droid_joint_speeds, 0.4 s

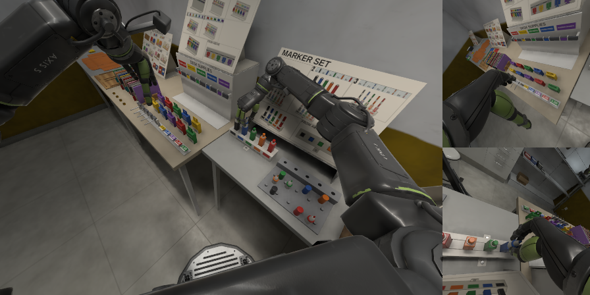R joints 82 34 -71 48 112 -93 -85, 573 -234 110, 0 0 -100, -18 98 0, 12, tips 15 34 124, 24 61 125, 6 61 125, -10 40 61, -21 40 55. L joints 100 28 -70 91 -114 97 -123, 555 99 300, 0 0 -100, -100 0 0, 96, tips 15 12 123, 21 -106 124, 4 -106 125, -13 -107 122, -28 -104 102. Torso joints 378. Base. Camera 101 -17 524, 64 -14 -76, -21 -98 0

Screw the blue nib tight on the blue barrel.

[-0.11, 0.57, -0.10, 1.07, -0.31, 1.03, 1.69, 1.00, 0.001, 0.008, -0.005, 0.000, -0.002, -0.003, 0.001, -0.002, -0.002, 0.000, 0.003, -0.009, -0.002, 0.002, -0.009, 0.00, 0.00, 0.00, 0.00, 0.00, 0.00, 0.00, 0.00, 0.000, 0.000, 0.000, 0.000, 0.000, 0.000, 0.000, 0.000, 0.000, 0.000, 0.000, 0.000, 0.000, 0.000, 0.000, 0.000, 0.000, 0.000, 0.000]
